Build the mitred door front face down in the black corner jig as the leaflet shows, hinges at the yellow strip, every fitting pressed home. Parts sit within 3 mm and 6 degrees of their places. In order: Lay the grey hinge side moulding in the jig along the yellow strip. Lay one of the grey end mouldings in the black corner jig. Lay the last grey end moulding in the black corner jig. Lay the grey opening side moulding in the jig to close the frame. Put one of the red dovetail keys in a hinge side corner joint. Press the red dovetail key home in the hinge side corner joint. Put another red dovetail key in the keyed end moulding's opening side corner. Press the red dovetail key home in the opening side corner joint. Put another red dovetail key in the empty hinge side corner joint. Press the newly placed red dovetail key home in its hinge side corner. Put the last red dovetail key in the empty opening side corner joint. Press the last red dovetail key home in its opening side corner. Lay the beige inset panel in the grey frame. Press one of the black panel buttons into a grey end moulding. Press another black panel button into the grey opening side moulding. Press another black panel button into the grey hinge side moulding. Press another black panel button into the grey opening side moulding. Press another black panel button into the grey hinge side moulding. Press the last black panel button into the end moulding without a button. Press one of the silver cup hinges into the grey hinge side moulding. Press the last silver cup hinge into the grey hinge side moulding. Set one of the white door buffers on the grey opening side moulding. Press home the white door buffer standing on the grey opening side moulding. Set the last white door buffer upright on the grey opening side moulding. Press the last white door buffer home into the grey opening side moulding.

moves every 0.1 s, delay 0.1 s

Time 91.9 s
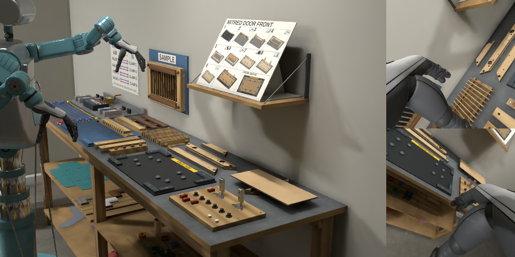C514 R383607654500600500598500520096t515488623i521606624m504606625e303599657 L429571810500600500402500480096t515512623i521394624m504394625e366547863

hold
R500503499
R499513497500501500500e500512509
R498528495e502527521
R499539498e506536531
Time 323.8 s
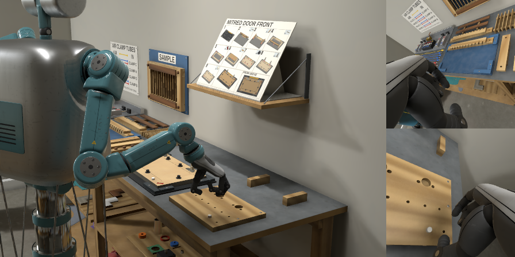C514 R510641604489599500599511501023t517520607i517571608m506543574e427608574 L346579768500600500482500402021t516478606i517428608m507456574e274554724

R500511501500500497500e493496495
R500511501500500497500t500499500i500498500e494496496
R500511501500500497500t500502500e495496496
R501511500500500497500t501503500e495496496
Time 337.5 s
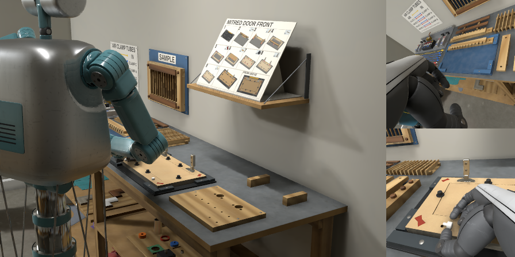C514 R430657741469569566590500543010t518529607i518565608m506543574e463610640 L346579768500600500482500402021t516478606i517428608m507456574e274554723

Rt500502500i501495500
R500501500t500502500i501495500
Rt500502500i501495500
Rt500503500i500495500
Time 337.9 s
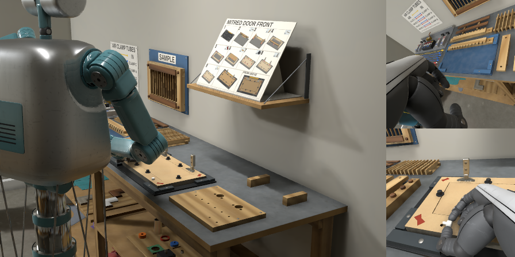C514 R430657740469569566590500543005t518532607i519559608m506543574e463611640 L346579768500600500482500402021t516478606i517428608m507456574e274554723

Rt500503500i500495500
Ri500497500
Rt500501499i500498499
Rt500503497i501497497m500500497e505496505
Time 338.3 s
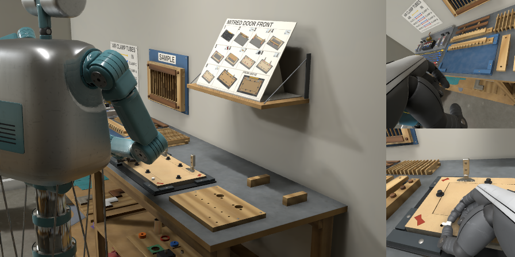C514 R430657740469569566590500543001t518533607i519556609m506543574e463611640 L346579768500600500482500402021t516478606i517428608m507456574e274554723

Rt500505497i501495496e510491511
Rt500503498i501496498m500500497e512488515
Rt500503499m500500497e512487516
R500498500m500500497e512487515
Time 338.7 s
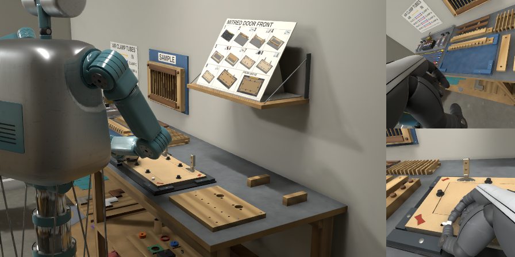C514 R430657740469569566590500543000t518534606i519556608m506543571e466608644 L346579768500600500482500402021t516478606i517428608m507456574e274554723

R500488500m500500497e511489510
R499478501498500499500t500502499m500500497e509491507
R497473504495499492500i500497499m500500497e502491513
R494474507491499485500m500501498e494489523
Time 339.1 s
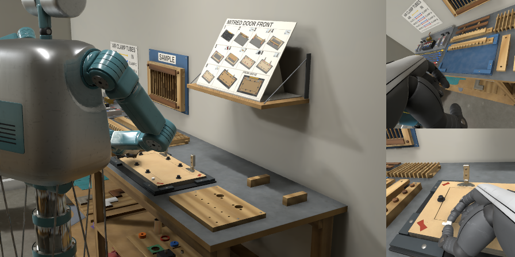C514 R430651740470570564590499543000t518534606i519556608m506544567e471603648 L346579768500600500482500402021t516478606i517428608m507456574e274554723

R491479509488499479500e485488530
R490486509486498475500e477487533
R489489510485498474500i501496498m500500501e471486534
R489489510485498474500e468484534
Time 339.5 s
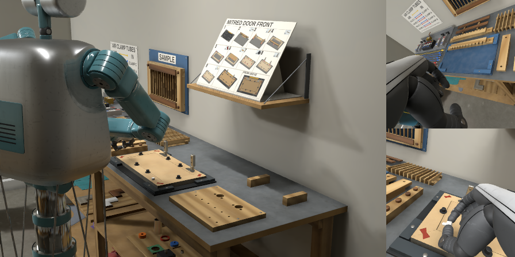C514 R427644743494586550586479547001t518534606i519556608m506544566e465598660 L346579768500600500482500402021t516478606i517428608m507456574e274554723

R489489510485498474500e466481533
R489490510486498474500e463481529
R489490509486498474500
R489491509485498475500
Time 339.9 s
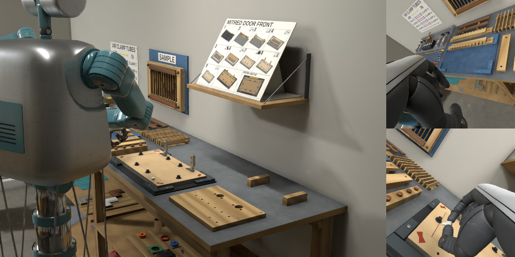C514 R424640747527591532572459556001t518534606i519556608m506544567e451591673 L346579768500600500482500402021t516478606i517428608m507456574e274554724

R490493508484497475500
R492496506485495478500
R496497504491496486500
hold
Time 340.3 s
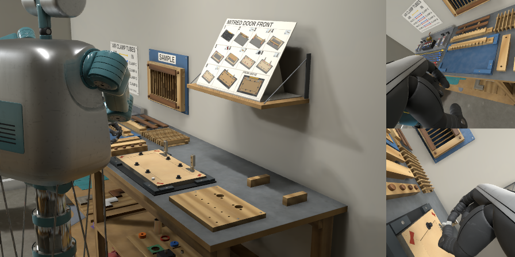C514 R421637749555582515554451569001t518534606i519556608m506544567e434585678 L346579768500600500482500402021t516478606i517428608m507456574e274554724

hold
hold
hold
R502505498495492497500
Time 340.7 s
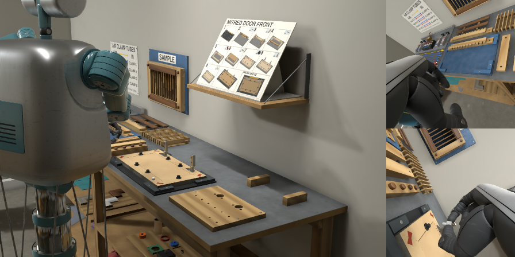C514 R421636749557581515552451569001t518534606i519556608m506544567e432585679 L346579768500600500482500402021t516478606i517428608m507456574e274554723

R505509496489485494500e523510494
R508510494487482492500e528514490
R507510494487481492500e526514488
R506510495487481492500e525512487
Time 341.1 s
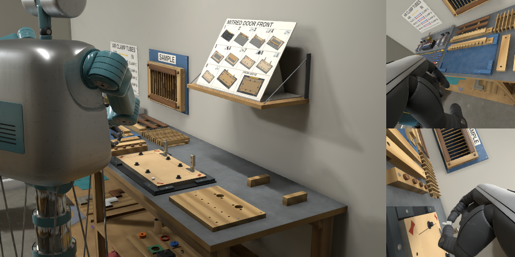C514 R423640748561578515532458585001t518534606i519556608m506544567e440588677 L346579768500600500482500402021t516478606i517428608m507456574e274554724

R506509495487481492500t501503498i501495497m500500499e523512487
R506510495487481492500t501504498m500500498e522512486
R507510495487481492500i501494497m500500497e521511485
R507510494487482492500t500505498e519511485
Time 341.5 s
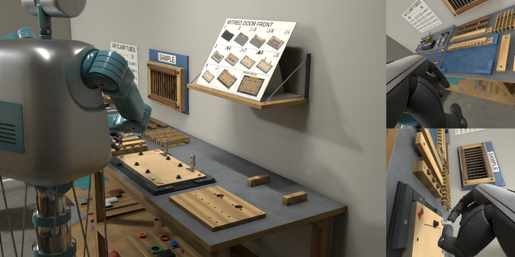C514 R426644746565574518503474596001t518534606i519556608m506544565e449593671 L346579768500600500482500402021t516478606i517428608m507456574e274554723

R507509495487482492500m500501498e519505488
R506511495487481493500
R506513495488482493500t501504498
R504517496491488495500t500502499i500496498
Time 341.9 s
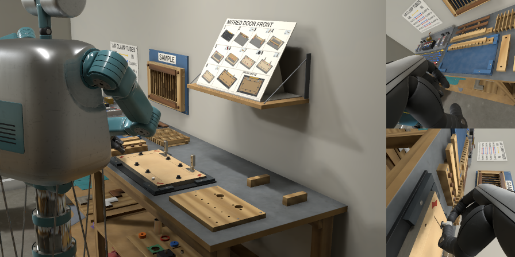C514 R429648744568570523474493596001t518534606i519555608m506545563e458595667 L346579768500600500482500402021t516478606i517428608m507456574e274554723

R502518499i500497498m500499502
R501512500499499500500
Rm500499503
hold
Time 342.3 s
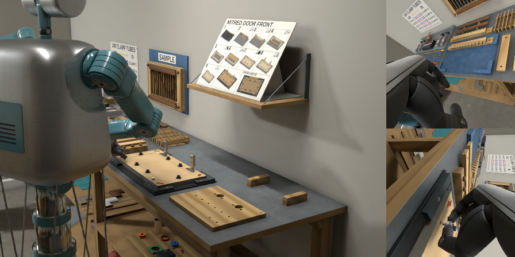C514 R430653743568569524467500594001t518534606i519556608m506544565e459596666 L346579768500600500482500402021t516478606i517428608m507456574e274554723

hold
R500501500505500500500
R500501500509500499500
R500502499507500499500
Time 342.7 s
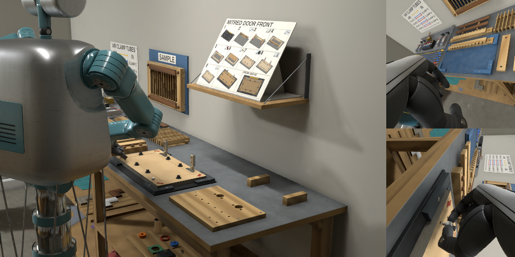C514 R430654743568568527467496594001t518534606i519556608m506544566e459596665 L346579768500600500482500402021t516478606i517428608m507456574e274554723

R500501500
R500502500501500500500
R500503500
R500503500
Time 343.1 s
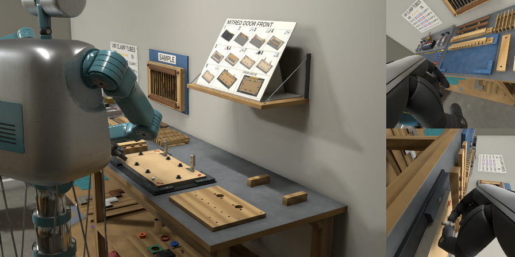C514 R430654743569566530467491594001t518534606i519556608m506544566e459597664 L346579768500600500482500402021t516478606i517428608m507456574e274554723

R500503500
R500503500
R500503500
hold
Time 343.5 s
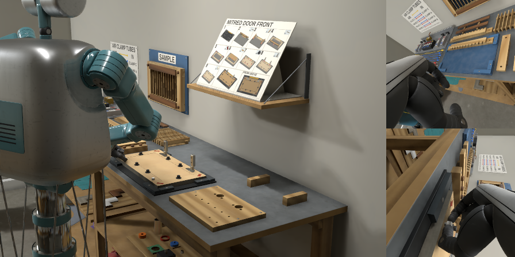C514 R430655743569566530467491594001t518534606i519556608m506544566e458598664 L346579768500600500482500402021t516478606i517428608m507456574e274554723

hold
Rt501501499
Rt501500500i500499500
Rt500499500i500501500
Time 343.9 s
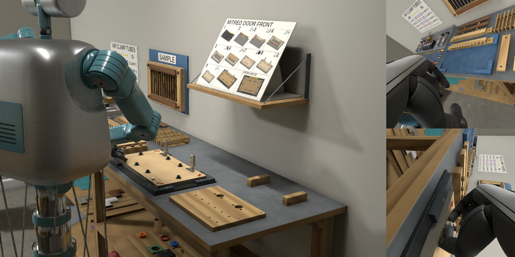C514 R430655743569566530467491594001t517534606i519556608m506544566e458598664 L346579768500600500482500402021t516478606i517428608m507456574e274554723

Rt500498500
Rt500497500i500502499
Rt500497501i499502500
Rt500494502i499508500m500500501
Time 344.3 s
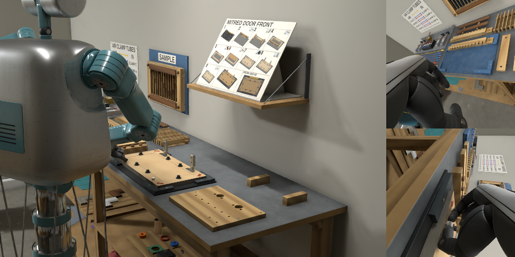C514 R430656743569566530467491594004t517532606i518558608m506544566e458598664 L346579768500600500482500402021t516478606i517428608m507456574e274554723

Rt500490502i499510500m500500502
Rt500489502m500500506
Rt501491501m500500506
Rt502494500i500501500m500500505
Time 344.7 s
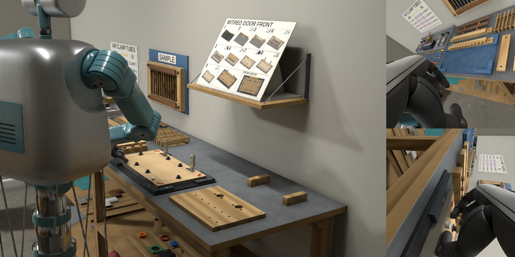C514 R430655743569566530467491594017t516524607i517567608m506544570e458598664 L346579768500600500482500402021t516478606i517428608m507456574e274554723

Rt502496499m500500503
Rt502498499
Rt502500499
Rt502501500
hold
R499499500t502502501
R499494500t502502501
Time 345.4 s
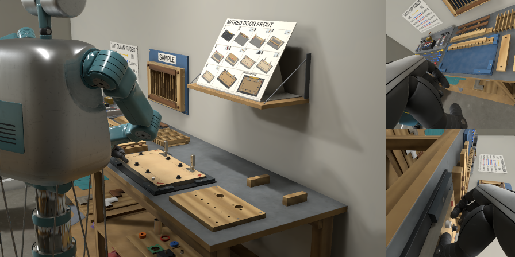C514 R430655743569566530467492594020t516521606i517568608m506544574e458598664 L346579768500600500482500402021t516478606i517428608m507456574e274554723

R500488500t502503500
R501483501t500503500
R500483501t499503500e507493505
R500490500
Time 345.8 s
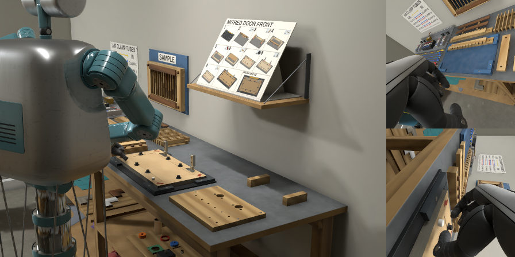C514 R430651743569566530467491594017t518524606i517568608m506544574e460597664 L346579768500600500482500402021t516478606i517428608m507456574e274554723

R500497500
hold
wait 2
Rt507504501i499505503m500500503
Rt529518502i499523509m499503521
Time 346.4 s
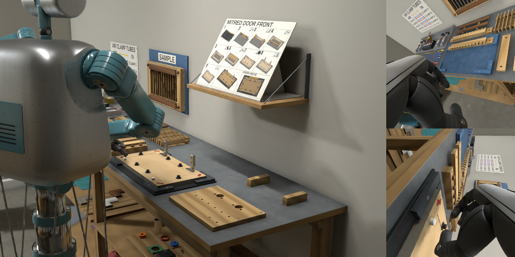C514 R430649743569566530467491594015t517526606i517568608m506544574e461596665 L346579768500600500482500402021t516478606i517428608m507456574e274554724

Rt545537493i501550506m497538549
Rt543553480i507564490m497591538
Rt519558468i508551481m499601510
Rt496547470i509527483
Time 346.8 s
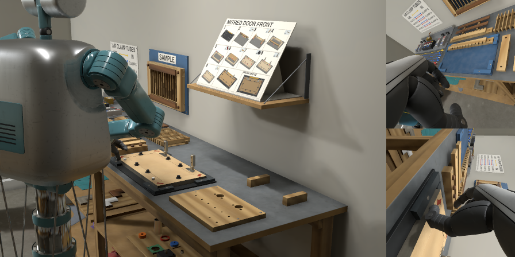C514 R430649743569566530467491594024t561556604i518614616m503576623e461596665 L346579768500600500482500402021t516478606i517428608m507456574e274554724

Rt491527480
Rt492510494i501497504m501504497
Rt496493506i493472522m499475513
Rt491477513i491439529m500422510
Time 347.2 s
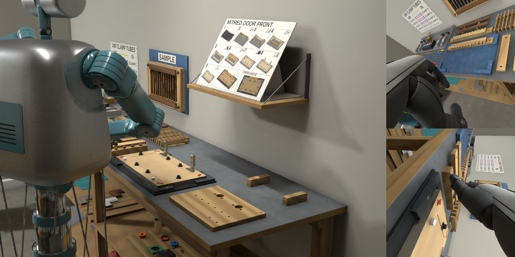C514 R430649743569566530467491594028t561601574i526641600m504647608e461596665 L346579768500600500482500402021t516478606i517428608m507456574e274554724

Rt481463512i493418520m501405479
Rt469454501m503426454
Rt472465495m502467460
Rt481477493m501493482
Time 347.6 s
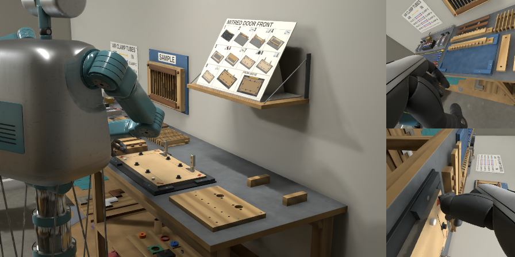C514 R430649743569566530467491594000t541569588i517562628m505551597e461596665 L346579768500600500482500402021t516478606i517428608m507456574e274554724

Rt490489498i500496499m500498493
Rt495497498m500500494
R501499500496501506500t498498499i500496499
R501497501490503515500m500500498
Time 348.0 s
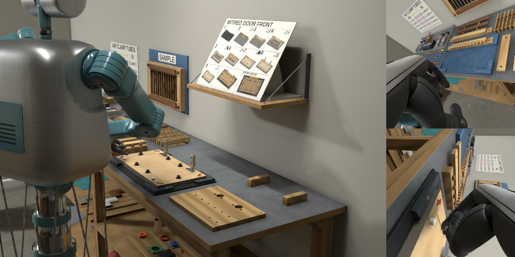C514 R430649743569566530467491594000t522545582i517551625m506544576e461596665 L346579768500600500482500402021t516478606i517428608m507456574e274554724

R501495501487504520500t499499499
R500496501487503521500
R501496501487503522500
R501496501487504522500
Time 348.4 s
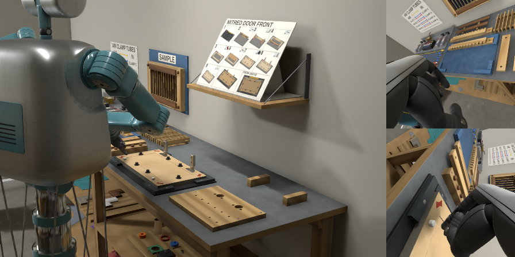C514 R429648743551585515472499596000t521544581i517549625m506544574e466593665 L346579768500600500482500402021t516478606i517428608m507456574e274554724

R502497501486504522500e510490502
R502498501486503521500
R501498501488503520500
R501501501489503519500
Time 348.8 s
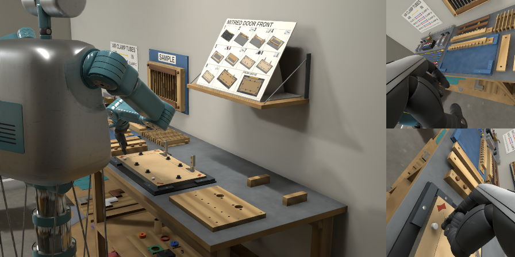C514 R429647743522597495476511596000t521544581i517548625m506544574e470590665 L346579768500600500482500402021t516478606i517428608m507456574e274554723

R501502501492502513500
hold
hold
R500503499
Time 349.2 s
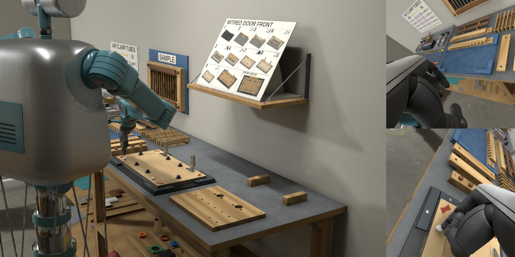C514 R428648743504599483476517596000t521544581i517548625m506544574e470589666 L346579768500600500482500402021t516478606i517428608m507456574e274554723

R501508499
R501515499
R500517498
R500513498
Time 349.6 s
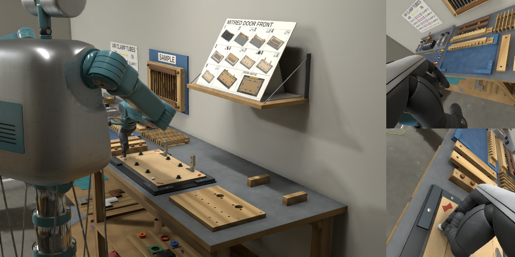C514 R429651743504599484476517596000t521544581i517547624m506544574e469590665 L346579768500600500482500402021t516478606i517428608m507456574e274554723

hold
hold
R501510495498501499500i499505502
Ri499506502
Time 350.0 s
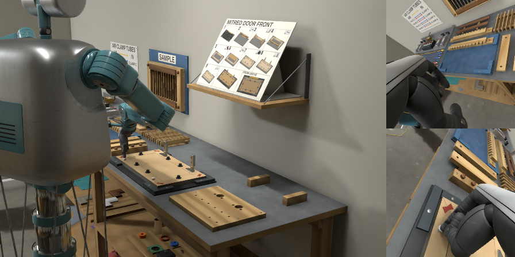C514 R428651743503599485476516596000t521544581i518544623m506544574e469591665 L346579768500600500482500402021t516478606i517428608m507456574e274554723

Ri499507502
hold
R501508496i499506502
R501503497i498509503
R501497497i499507502
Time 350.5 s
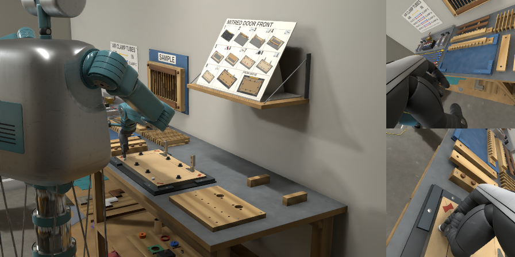C514 R428651743504599484477516596000t521544581i518545624m506544574e469591665 L346579768500600500482500402021t516478606i517428608m507456574e274554723

R500490498i499508502
R500480497
R500470493i500498500
R501463485e520489495
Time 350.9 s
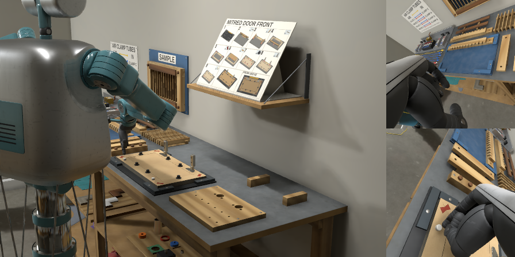C514 R429645742504599483477517596000t521544581i517553626m506544574e470590665 L346579768500600500482500402021t516478606i517428608m507456574e274554723

R502459475i501495499e525488491
R503458467
R502458464
R501461467
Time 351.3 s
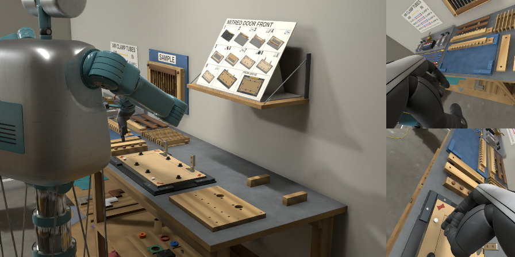C514 R429628731504599484477517596000t521544581i517548625m506544574e480585661 L346579768500600500482500402021t516478606i517428608m507456574e274554724

R501466472
R502472477
R502479482
R501486488
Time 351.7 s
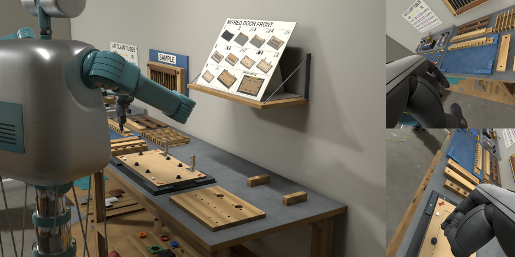C514 R430615719504599484477517596000t521544581i518548625m506544574e487582658 L346579768500600500482500402021t516478606i517428608m507456574e274554724

hold
hold
hold
hold
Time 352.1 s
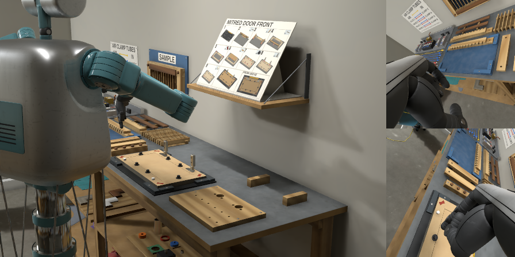C514 R430612717504598483477517596000t521544581i518548625m506544574e488580657 L346579768500600500482500402021t516478606i517428608m507456574e274554724

Rt500500507i499509502m500500504
Rt498492529i499528505m499504522
Rt496468542i501541503m498526543
Rt495449536i503548499m498552546
Rt496453517i502532496m499553529
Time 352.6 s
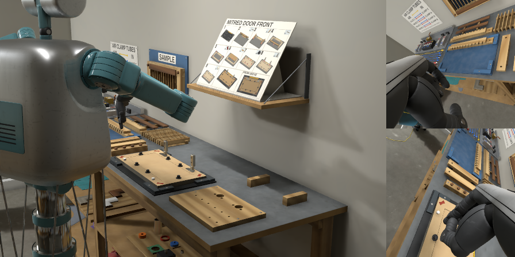C514 R430612717504598483477517596005t519538607i517569629m505547596e488580657 L346579768500600500482500402021t516478606i517428608m507456574e274554724

Rt498469501i503523495m500537510
Rt499487497m500520500
hold
hold
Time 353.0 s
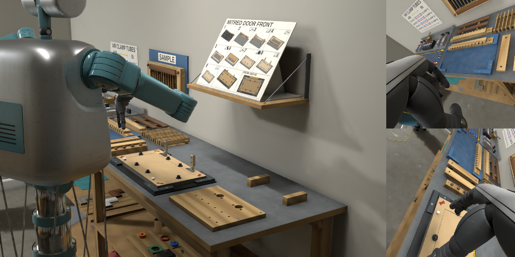C514 R430612717504598483477517596096t515490623i520601626m504601626e488580657 L346579768500600500482500402021t516478606i517428608m507456574e274554724

Rt500499500
hold
hold
hold
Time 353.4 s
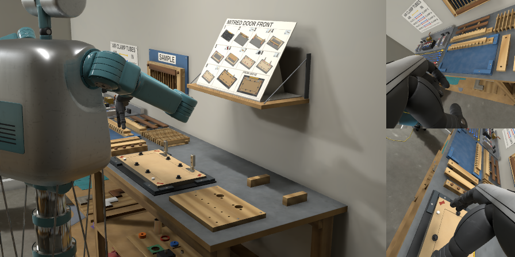C514 R430612717504598483477517596096t515488623i521603625m504606625e488580657 L346579768500600500482500402021t516478606i517428608m507456574e274554724

hold
hold
hold
hold
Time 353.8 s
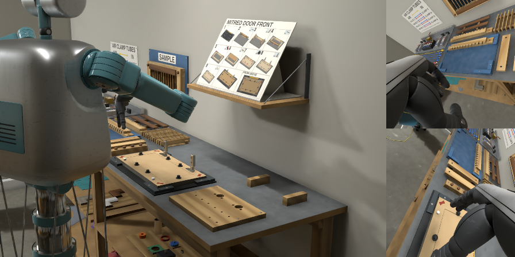C514 R430612717504598483477517596096t515488623i521603625m504606625e488580657 L346579768500600500482500402021t516478606i517428608m507456574e274554724

done
